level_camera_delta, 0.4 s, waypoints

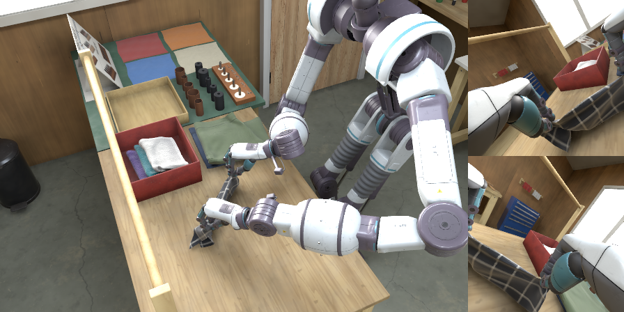R -52 1100 1027, -41 91 9, -88 -42 24, 0, tips 20 46 154, 27 60 154, 6 60 154. L -123 1101 800, -38 91 16, 85 42 -33, 0, tips 21 -46 154, 36 -58 153, 6 -58 153. Base. Camera 1221, -3 71 71, 100 4 0

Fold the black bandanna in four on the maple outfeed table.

R533526489502500506500t504529489i502484493m501493496 L533525489502500505500t504471489i493513494m501506497 B500500500
